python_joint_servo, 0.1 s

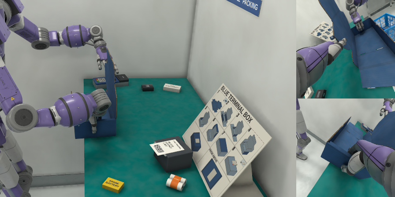R joints 32 27 -29 88 68 -81 -68, 394 -110 858, 0 0 -100, -4 100 0, 13, tips 16 35 122, 21 62 123, 4 65 124, -12 65 121. L joints 38 42 -14 78 86 -82 -68, 466 281 957, 5 -13 -99, -33 93 -14, 29, tips 56 -104 74, 26 -143 97, 4 -153 102, -18 -145 98. Torso joints 529. Base. Camera 337 -1369 1646, 20 87 -45, 98 -19 6
right.servo_j([0.559, 0.469, -0.507, 1.540, 1.182, -1.419, -1.191])
right.gripper.move(0.013)
right.move_thumb(0.016, 0.035, 0.122)
right.move_index(0.021, 0.062, 0.123)
right.move_middle(0.004, 0.065, 0.124)
right.move_ring(-0.012, 0.065, 0.121)
left.servo_j([0.658, 0.740, -0.240, 1.363, 1.500, -1.434, -1.182])
left.gripper.move(0.029)
left.move_thumb(0.056, -0.104, 0.074)
left.move_index(0.026, -0.143, 0.097)
left.move_middle(0.004, -0.153, 0.102)
left.move_ring(-0.018, -0.145, 0.098)
torso.move(0.529)
base.move(0.000, 0.000, 0.000)

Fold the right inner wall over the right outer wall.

right.servo_j([0.558, 0.471, -0.509, 1.539, 1.178, -1.416, -1.193])
right.gripper.move(0.000)
right.move_thumb(0.016, 0.044, 0.120)
right.move_index(0.020, 0.055, 0.122)
right.move_middle(0.004, 0.061, 0.124)
right.move_ring(-0.012, 0.063, 0.121)
left.servo_j([0.659, 0.740, -0.240, 1.363, 1.500, -1.434, -1.183])
left.gripper.move(0.030)
left.move_index(0.027, -0.143, 0.097)
